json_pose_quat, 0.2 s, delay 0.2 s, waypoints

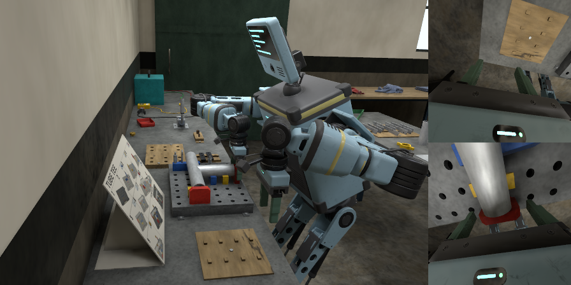R 286 -57 83, 0 0 -100, -12 -99 0, 110. L 390 467 215, 0 0 -100, -11 -99 0, 69. Base. Camera 742 1139 649, -27 -91 -33, -96 27 4
{"right": {"position": [0.286, -0.057, 0.083], "rotation": [0.002, -0.998, 0.061, -0.002], "gripper": 0.110}, "left": {"position": [0.390, 0.467, 0.215], "rotation": [0.000, 0.998, -0.056, -0.001], "gripper": 0.069}, "base": [0.000, 0.000, 0.000]}

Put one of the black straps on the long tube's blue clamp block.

{"right": {"position": [0.288, -0.061, 0.111], "rotation": [-0.001, -0.998, 0.056, 0.002]}, "left": {"position": [0.390, 0.466, 0.215]}}
